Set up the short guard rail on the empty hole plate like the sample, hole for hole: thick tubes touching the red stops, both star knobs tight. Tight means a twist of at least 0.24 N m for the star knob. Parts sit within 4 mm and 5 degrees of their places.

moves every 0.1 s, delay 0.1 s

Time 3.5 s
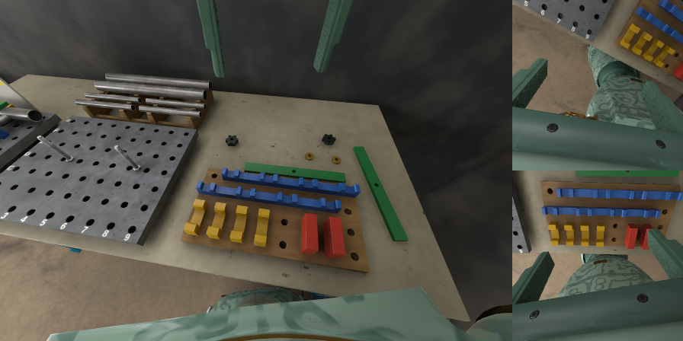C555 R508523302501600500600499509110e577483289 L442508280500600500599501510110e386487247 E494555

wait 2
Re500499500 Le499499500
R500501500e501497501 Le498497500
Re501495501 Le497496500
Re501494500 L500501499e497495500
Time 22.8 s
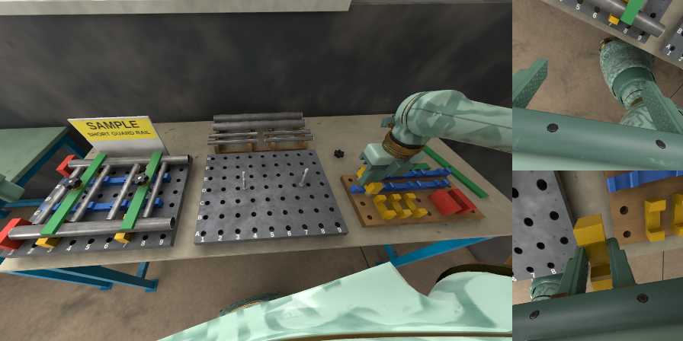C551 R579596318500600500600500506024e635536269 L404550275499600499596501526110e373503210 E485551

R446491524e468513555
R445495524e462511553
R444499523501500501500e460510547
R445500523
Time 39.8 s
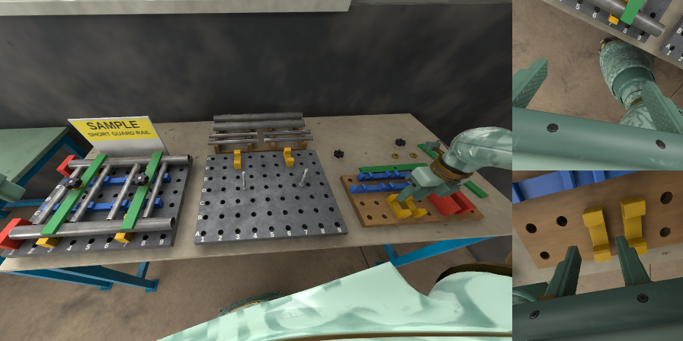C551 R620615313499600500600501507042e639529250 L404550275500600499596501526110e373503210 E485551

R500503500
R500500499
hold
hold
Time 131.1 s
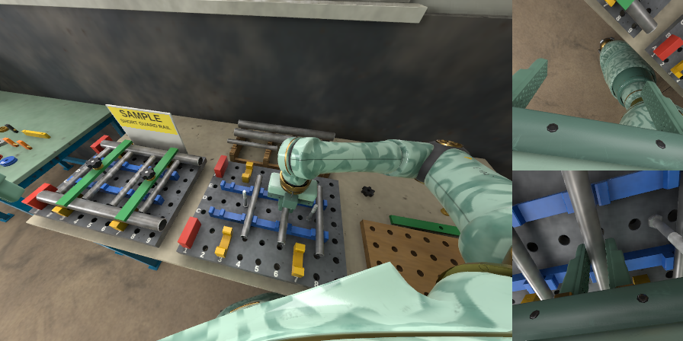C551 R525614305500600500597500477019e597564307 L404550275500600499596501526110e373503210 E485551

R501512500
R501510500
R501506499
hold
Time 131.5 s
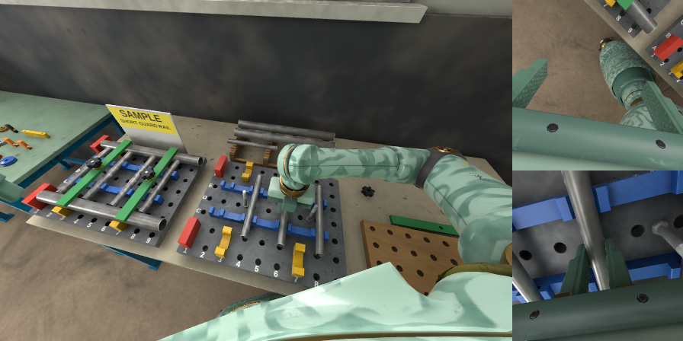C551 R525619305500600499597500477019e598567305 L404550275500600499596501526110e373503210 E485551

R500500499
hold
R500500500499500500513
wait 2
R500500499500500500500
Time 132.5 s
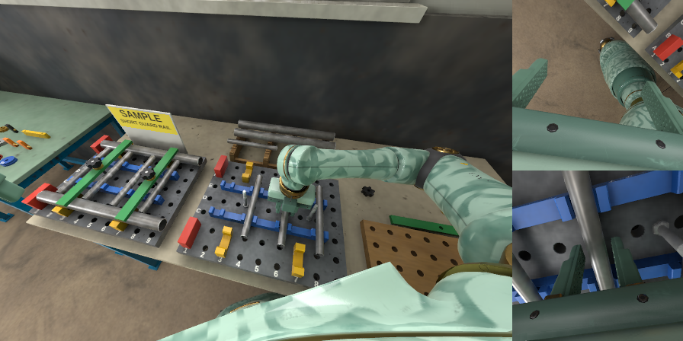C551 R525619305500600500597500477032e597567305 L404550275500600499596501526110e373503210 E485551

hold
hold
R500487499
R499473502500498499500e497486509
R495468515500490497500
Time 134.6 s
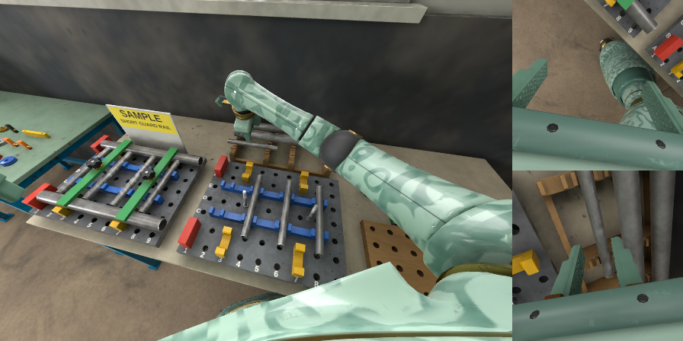C551 R498602375509594534521465591032e551564315 L404550275500600499596501526110e373503210 E485551

R501503500501500501500
hold
R500499500
hold
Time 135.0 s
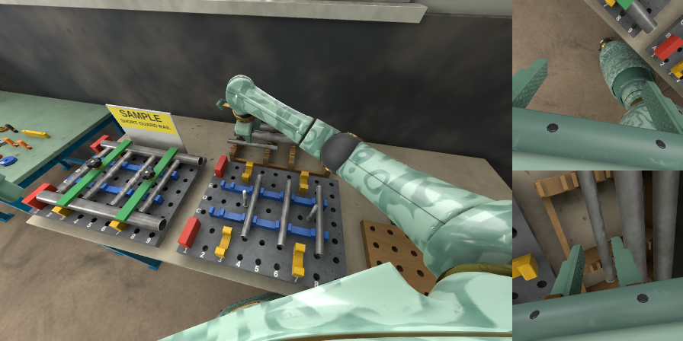C551 R498604375508593535521464591032e551566315 L404550275500600499596501526110e373503210 E485551

hold
R502510504
R503520508
R503524509
R503523508
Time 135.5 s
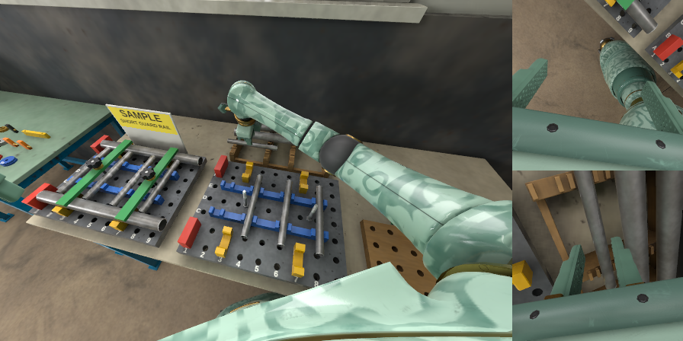C551 R498609377508593535521464591032e551567314 L404550275500600499596501526110e373503210 E485551

R503521507
R502519507
R501516506
R501513504
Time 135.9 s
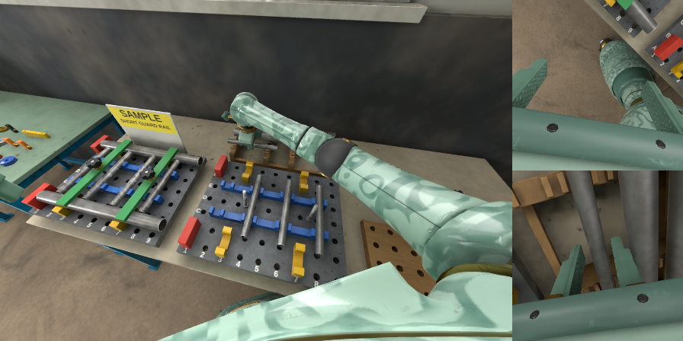C551 R499618381508594534521465591032e549568313 L404550275500600499596501526110e373503210 E485551

R501507502
hold
hold
R501499500500501500468
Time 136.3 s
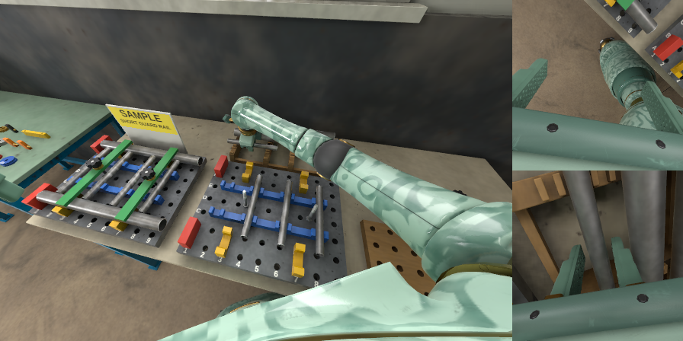C551 R499621382508593535521464591032e547569313 L404550275500600499596501526110e373503210 E485551

hold
hold
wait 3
R500490500
R500480499
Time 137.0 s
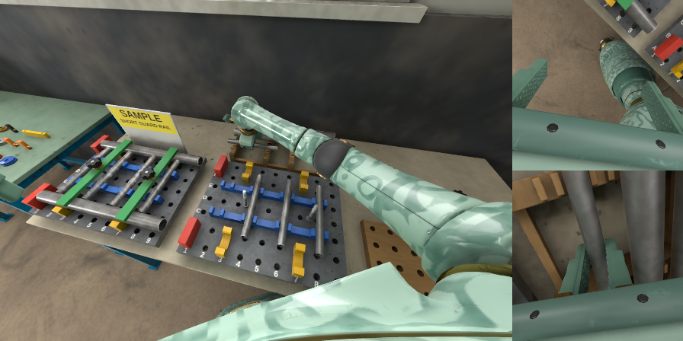C551 R500621382508593535522464591019e547568313 L404550275500600499596501526110e373503210 E485551

R500470497500501500500
R498463493499504500500
R493465478497515501500
R488471461494526502500e488495499
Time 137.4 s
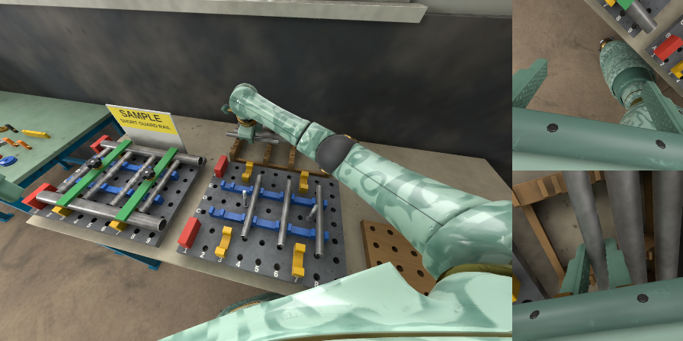C551 R499610380509594534524465590019e548566314 L404550275500600499596501526110e373503210 E485551

R486481453493531503500
R484487452493532504500e490496500
R483492451493533505500e500484506
R484493451493533506500e505476510
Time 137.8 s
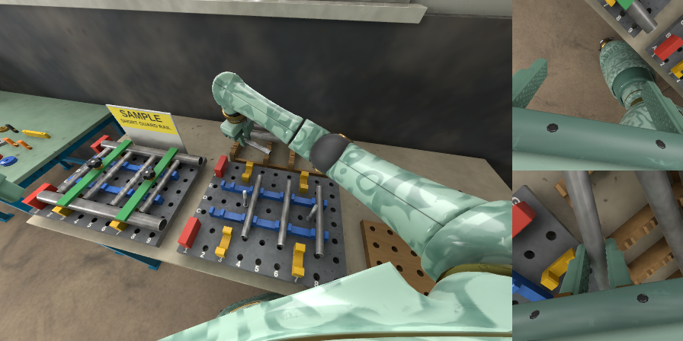C551 R493600362516596521562474574019e545565314 L404550275500600499596501526110e373503210 E485551

R484493450493534506500
R483494450494534507500
R482497451496534508500
R482502452497533508500
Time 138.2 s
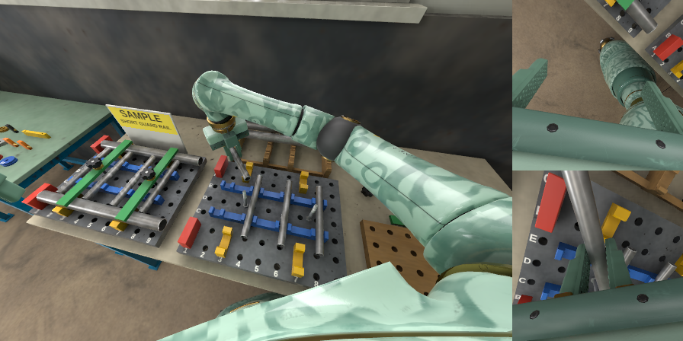C551 R486598341513599507592486535019e547556317 L404550275500600499596501526110e373503210 E485551

R483509454497532507500e501506499
R484517459498529507500
R488525470499521505500
R493528481500513503500
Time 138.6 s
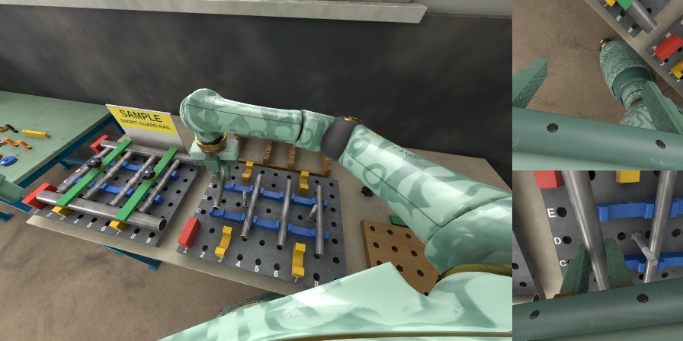C551 R479602322503600500599497489019e548558317 L404550275500600499596501526110e373503210 E485551

R497524490500506502500
R499517496500502501500
R500509499
hold
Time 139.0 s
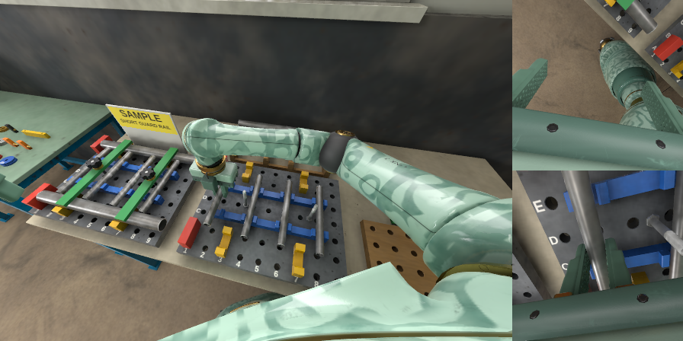C551 R477613317500600500597500478019e548565314 L404550275500600499596501526110e373503210 E485551

hold
hold
R501505500e501507497
R501510500
R501512500
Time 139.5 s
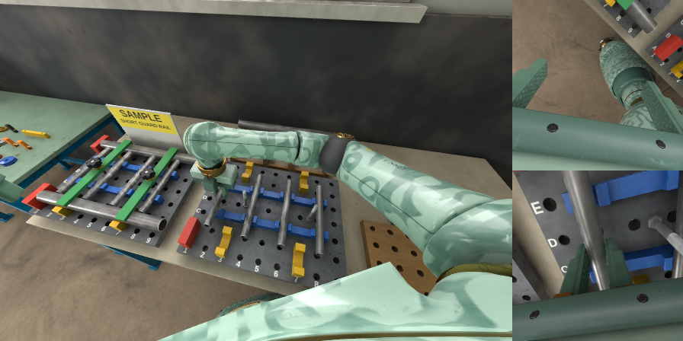C551 R477614317500600500597500477019e548567314 L404550275500600499596501526110e373503210 E485551

R500510500
R500506500
hold
hold
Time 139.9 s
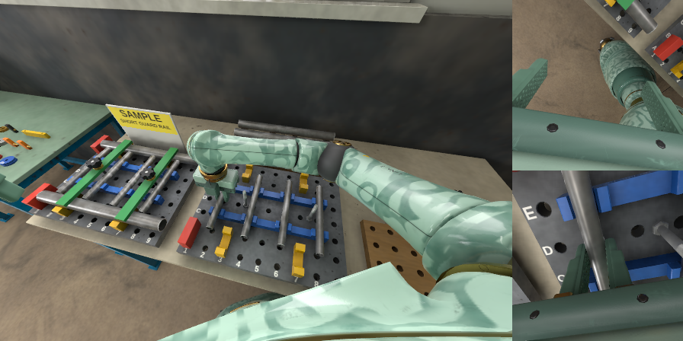C551 R477619317501600500597500477019e548570312 L404550275500600499596501526110e373503210 E485551

hold
R500499499500500500513
hold
hold
R501500500
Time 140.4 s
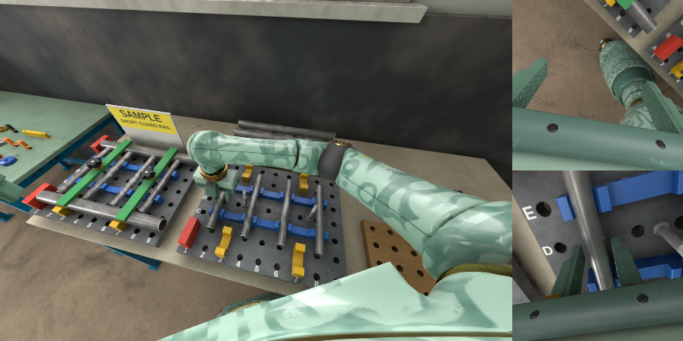C551 R477619317500600500597500477032e548570312 L404550275500600499596501526110e373503210 E485551

hold
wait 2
R500486499
R501473502500498500518
R507467514500490498500
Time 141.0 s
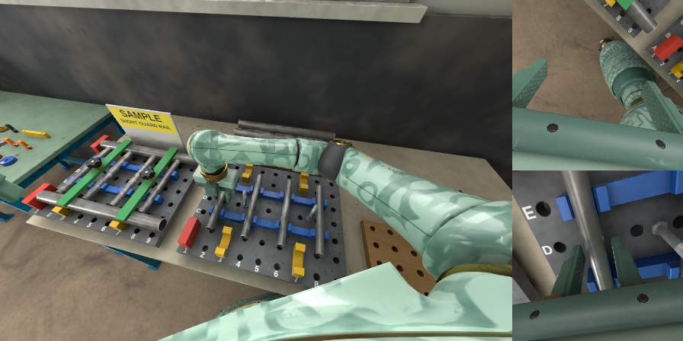C551 R477617317500600500597500478032e549568313 L404550275500600499596501526110e373503210 E485551

R513469528499481495500e501479508
R518476541500474493500e500485505
R521485548501469493500
R522489550502467493500
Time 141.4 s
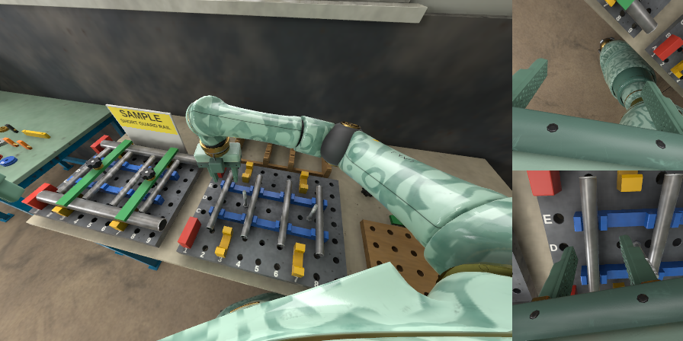C551 R482604328506600501600494503050e549560317 L404550275500600499596501526110e373503210 E485551

R522490551503467492500
R522490552504466492500
R522491552505466493500e496505498
R522491553506467494500
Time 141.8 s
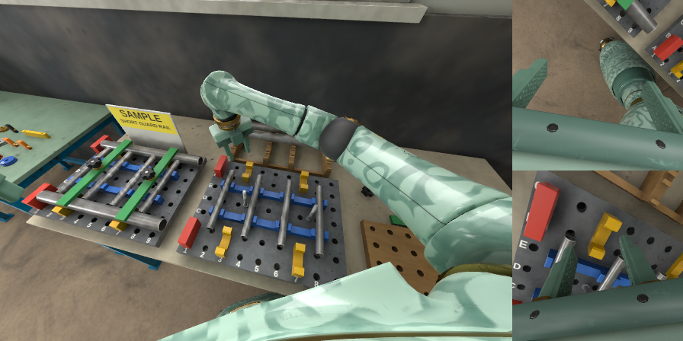C551 R491599350515599509584483551050e548557317 L404550275500600499596501526110e373503210 E485551

R521491552507467495500
R519491551508468495500
R518493548509470496500
R514500540508475498500
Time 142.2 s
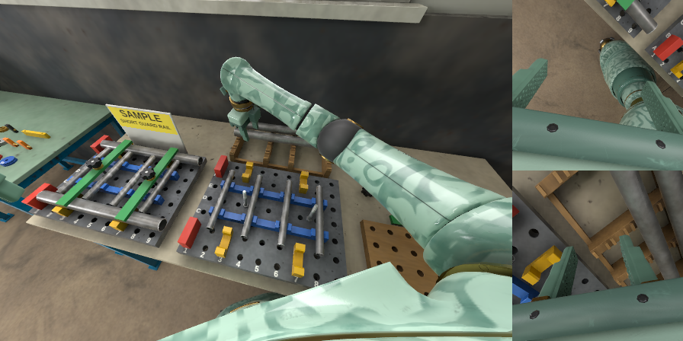C551 R500595373514596523549472583050e548558317 L404550275500600499596501526110e373503210 E485551

R511507531506480499500
R506512518504488499500
R502513507
R500509501
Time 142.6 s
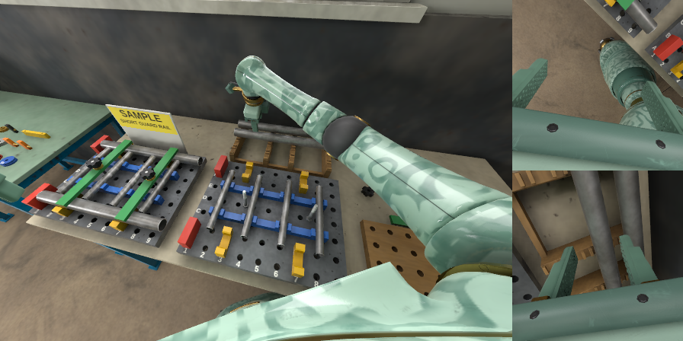C551 R505598386508594533522465591050e551557317 L404550275500600499596501526110e373503210 E485551

hold
hold
R500500500
hold
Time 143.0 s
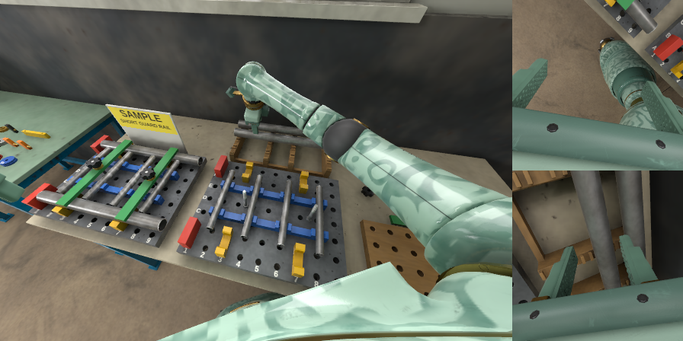C551 R505600387508593535521464591050e551559317 L404550275500600499596501526110e373503210 E485551

hold
R512501498
R525504496
R537506495
R541507494
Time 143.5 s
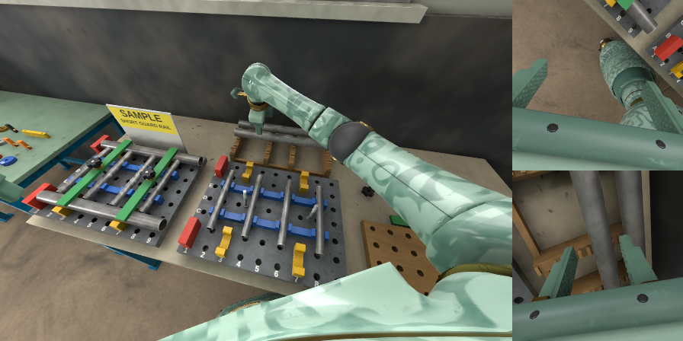C551 R510601386508593535521464591050e557561317 L404550275500600499596500526110e373503210 E485551

R539508494500500500500
R533509496
R524512499500500500500
R515514503
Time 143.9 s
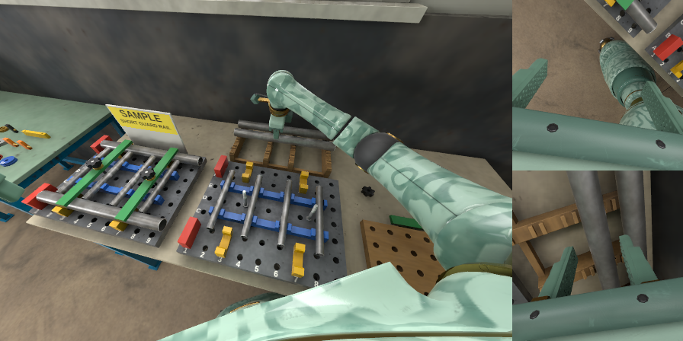C551 R526605384508593535521464591050e572566314 L404550275500600499596500526110e373503210 E485551

R509517505
R505518506
R502518506
R501518506
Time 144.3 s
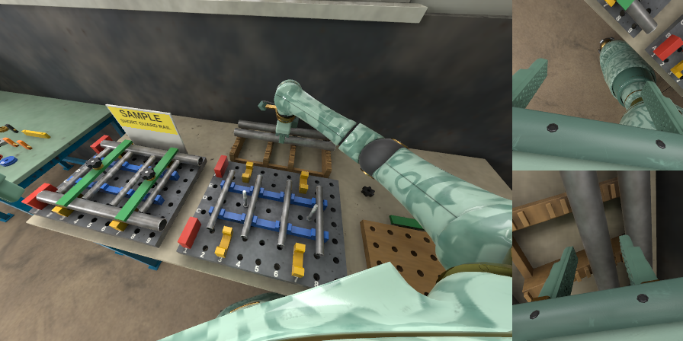C551 R531612386508593535521464591050e574568313 L404550275500600499596501526110e373503210 E485551

R501516506
R501513505
R501507502
hold
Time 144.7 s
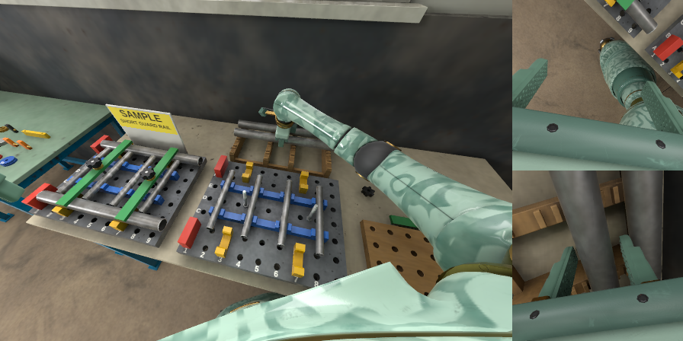C551 R531619388508593535521464591050e572570313 L404550275500600499596501526110e373503210 E485551

hold
R500499500500500500460
R500499500500500500460
R500499500500500500461
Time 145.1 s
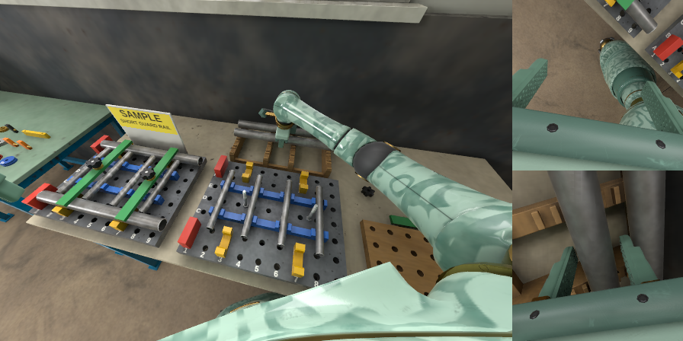C551 R531620389508593535521464591039e572570313 L404550275500600499596501526110e373503210 E485551

hold
hold
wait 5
R500489499
R499478498
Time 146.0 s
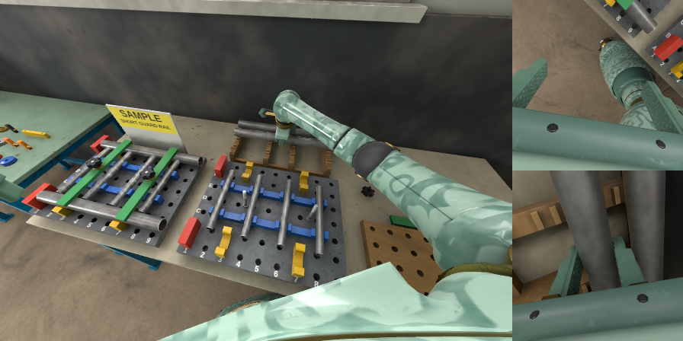C551 R531620389508593535521465591036e571570313 L404550275500600499596501526110e373503210 E485551

R496468492
R491464481499500501500
R485470464497500501500e511495500
R480480450495500501500e512499498
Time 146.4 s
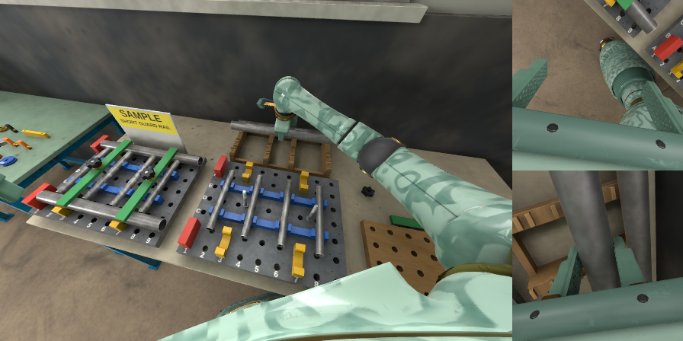C551 R529607383508594534522465591036e574568313 L404550275500600499596501526110e373503210 E485551

R479487441494499501500e512501497
R481489439493499502500e511498498
R483490438493499502500e510493500
R484490438494499501500
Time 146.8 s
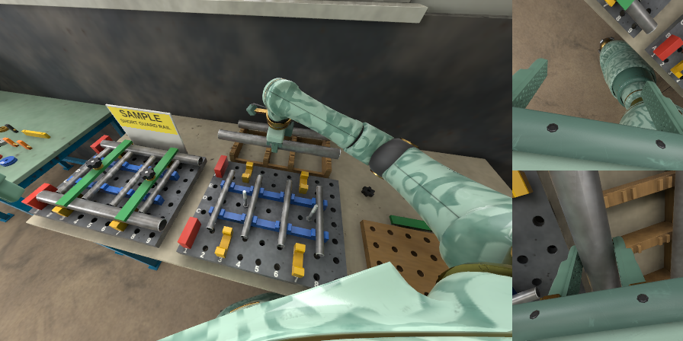C551 R520602358505596526523473594036e579568312 L404550275500600499596501526110e373503210 E485551

R485490437494499501500
R487489437493499501500
R490489436493500501500
R491490436493500501500e497484507
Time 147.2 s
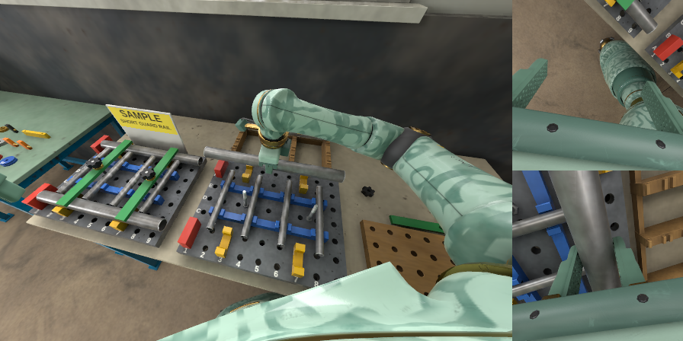C551 R514599331504598518523482596036e582561314 L404550275500600499596501526110e373503210 E485551

R493490435493499501500e493488506
R495490435493499501500
R497493435494499501500
R499498435494499501500e483495506
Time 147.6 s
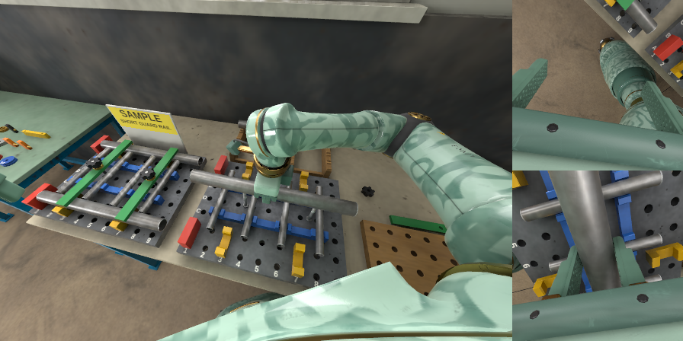C551 R511595303502600509523491597036e579555317 L404550275500600499596501526110e373503210 E485551

R501509440493499501500
R503521447494499501500
R504529463496499500500
R503531480e501534489
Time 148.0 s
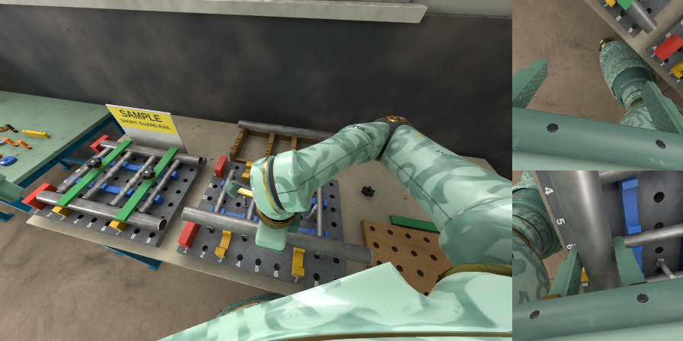C551 R512602279500600502523498597036e572557317 L404550275500600499596501526110e373503210 E485551

R502526491498500500500
R501518497
R501508499
R500501500
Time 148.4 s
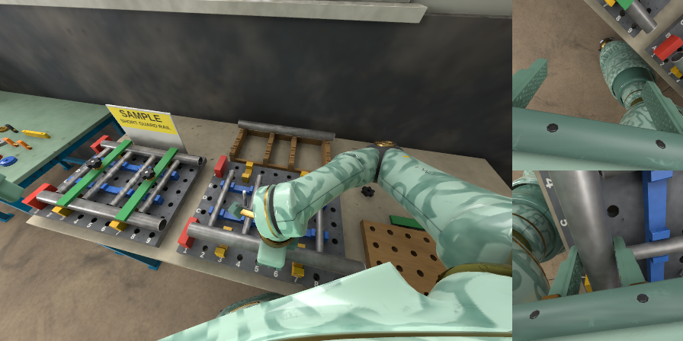C551 R512612276499600500522500597036e574570312 L404550275500600499596501526110e373503210 E485551

R500498500
hold
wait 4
R500499499
hold
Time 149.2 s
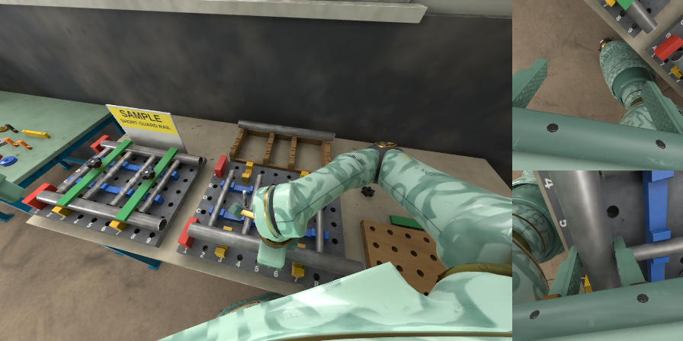C551 R512612276500600500522500597036e574570312 L404550275500600499596501526110e373503210 E485551

hold
hold
R501504500500500499500
R501510500
R501511500500501499500
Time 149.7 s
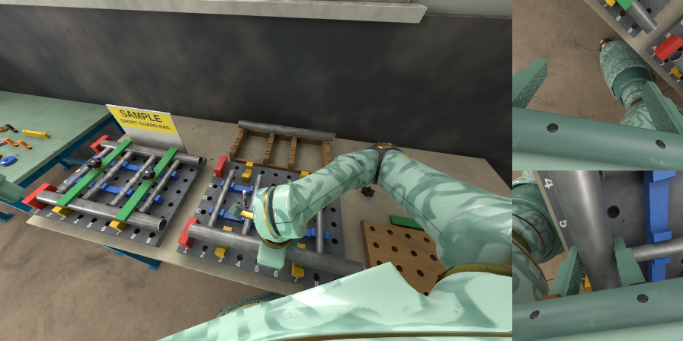C551 R512614276500600500522500597036e574571312 L404550275500600499596501526110e373503210 E485551

R501510500
R499507500
R497504500
R496501501
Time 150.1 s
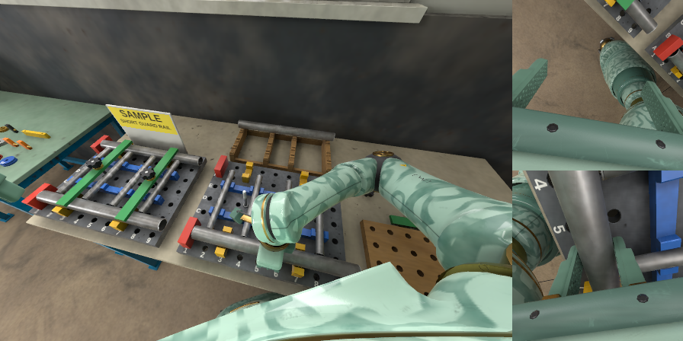C551 R512619276501600500523500597036e575575309 L404550275500600499596501526110e373503210 E485551

R496499501
R497498500
hold
hold
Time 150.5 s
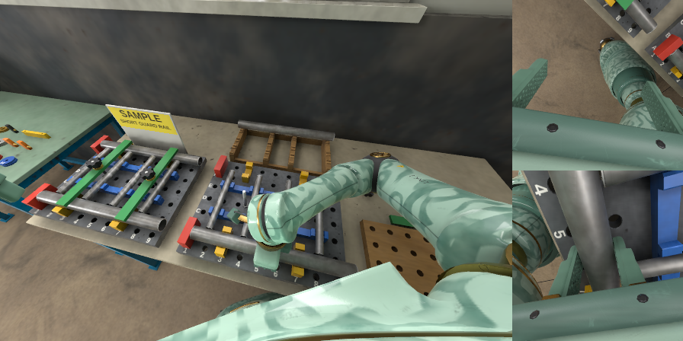C551 R511620277501600500523500597036e574576309 L404550275499600499596501526110e373503210 E485551

R498500500500500500512
hold
hold
hold
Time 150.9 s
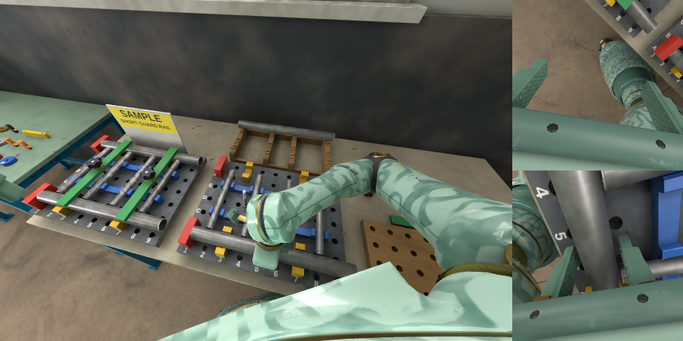C551 R511620277502600500523500597048e574576309 L404550275500600499596501526110e373503210 E485551

hold
hold
hold
R500486500e496492506
R500472502501500500503
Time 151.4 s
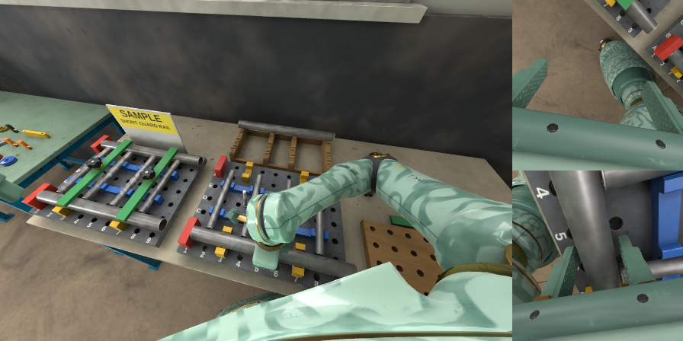C551 R511620277501600500523500597048e574576309 L404550275500600499596501526110e373503210 E485551

R500465512502499500500
R499464525504500499500
R499474542506500498500e508473509
R499486556507500498500e514487502
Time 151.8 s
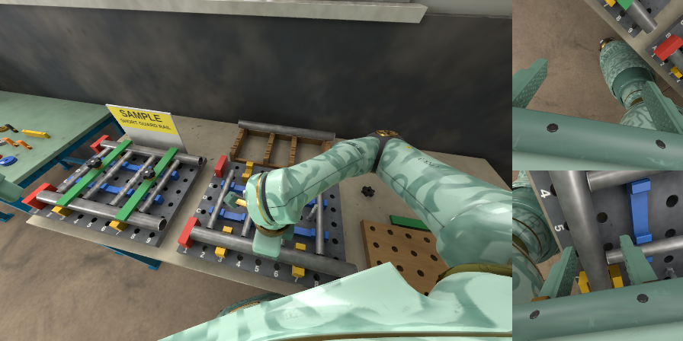C551 R511606282502600503523497597051e572562316 L404550275500600499596501526110e373503210 E485551

R499493562508500498500e513495499
R499495563509500498500e509498499
R499495563510500498500e505501499
R499495563510500498500e501504499
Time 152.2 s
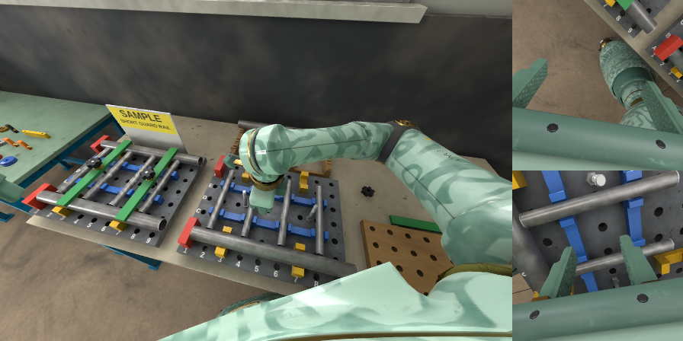C551 R510602308505599514523485596051e577559316 L404550275500600499596501526110e373503210 E485551

R499495562510500498500e497506498
R499496562510500498500e494509498
R499496563510500498500e490511498
R499495562510500498500
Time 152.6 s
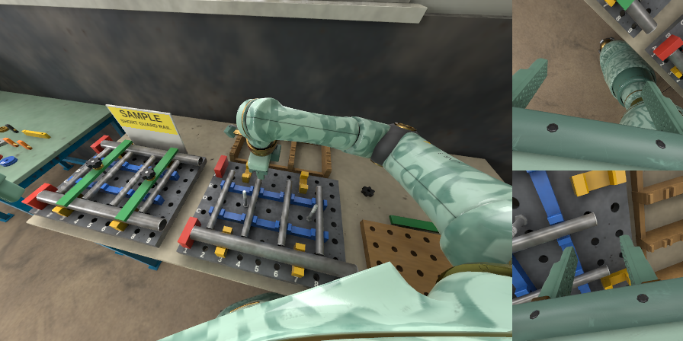C551 R509599335508596527522472593051e575561316 L404550275500600499596501526110e373503210 E485551

R498495563510500498500
R499496562511500498500
R499496561511499499500
R499495561510499499500
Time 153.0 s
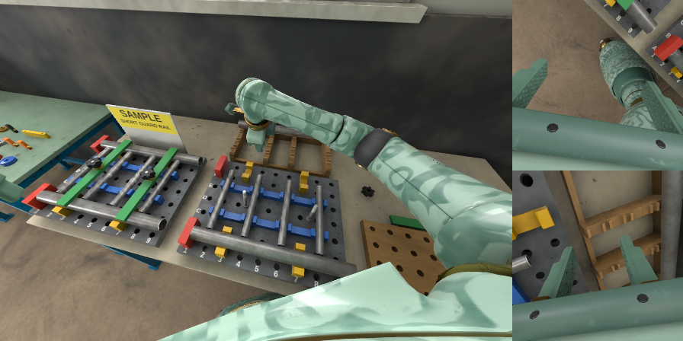C551 R508597362510591539521459589051e568564316 L404550275500600499596501526110e373503210 E485551

R499495560510500498500
R499497556510500498500
R499504547509499499500
R499510535507499499500
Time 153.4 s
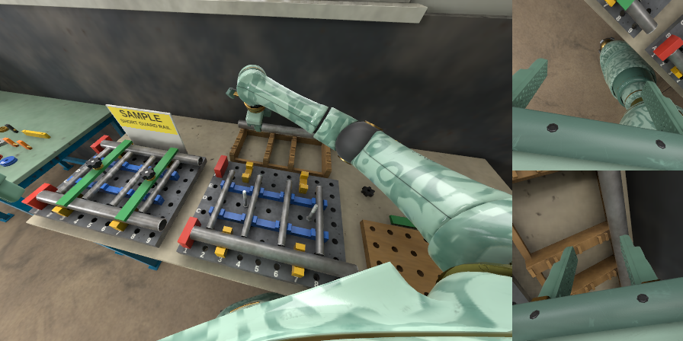C551 R507595388513585550520448583051e557559317 L404550275499600499596501526110e373503210 E485551

R500514519
R500515506
R500510501
R501504500
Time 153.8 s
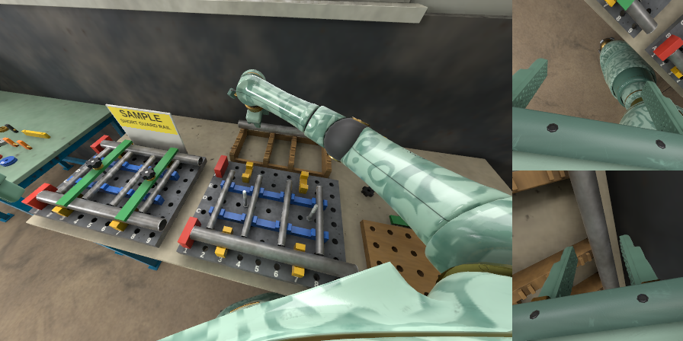C551 R507600398513582555519443580051e552558317 L404550275500600499596501526110e373503210 E485551

R501501499501500500500
hold
hold
hold
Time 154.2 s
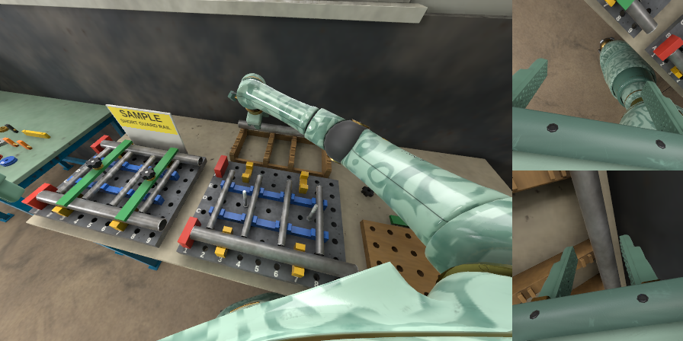C551 R507602398513582556519442580051e552559317 L404550275500600499596501526110e373503210 E485551

R512501499
R525503497
R536506496
R542507496
